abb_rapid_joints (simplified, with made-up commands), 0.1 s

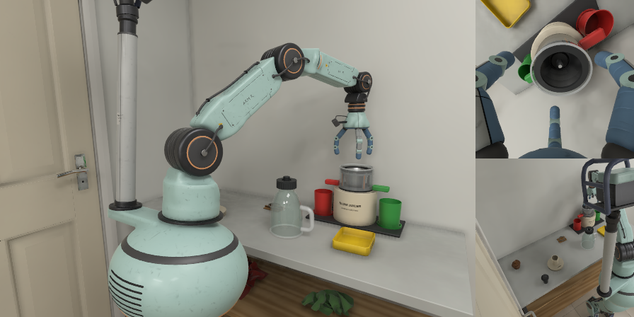R joints 23 41 57 3 75 -49, 579 -244 278, 1 0 -100, 91 42 1, 115, tips 0 -66 146, 57 33 147, -57 33 147. Torso joints 298. Base. Camera -547 -523 449, 80 58 -17, 58 -81 -2
MoveAbsJ [23.2,40.7,57.4,2.7,75.4,-48.7], v10, fine, tool0;
g_MoveTo 115.5;
Set_thumb [0.0,-65.9,146.4];
Set_index [57.0,32.7,146.5];
Set_middle [-56.8,33.0,146.7];
Set_torso [297.9];
Set_base [0.0,0.0,0.0];

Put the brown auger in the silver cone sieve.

MoveAbsJ [22.9,40.5,57.7,2.6,75.3,-48.4], v20, fine, tool0;
Set_thumb [0.0,-66.6,146.0];
Set_index [57.3,32.7,146.0];
Set_middle [-57.1,32.2,146.7];
Set_base [0.0,4.6,0.0];
